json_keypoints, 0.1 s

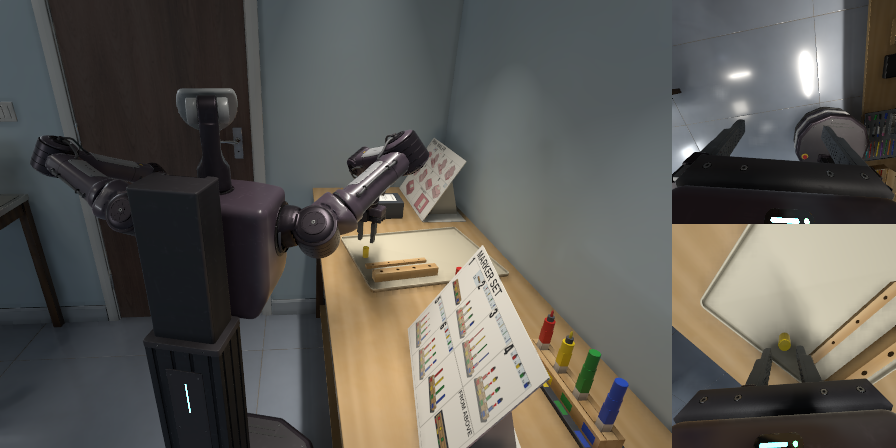R 524 -303 78, 0 0 -100, -32 -95 0, 34. L 405 381 3, 0 0 -100, 0 -100 0, 110. Base. Camera -757 -399 706, 90 14 -41, 17 -99 2
{"right": {"points": [524.5, -303.5, 197.7, 532.7, -277.6, 77.7, 515.2, -329.2, 77.7]}, "left": {"points": [404.8, 381.6, 122.5, 404.6, 316.3, 2.6, 404.6, 446.3, 2.4]}, "base": [0.0, 0.0, 0.000]}

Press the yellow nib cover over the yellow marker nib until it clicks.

{"right": {"points": [524.1, -304.4, 189.0, 532.8, -278.1, 69.1, 515.3, -329.7, 68.9]}, "left": {"points": [404.6, 380.9, 122.5, 404.4, 315.9, 2.5, 404.4, 445.9, 2.5]}}
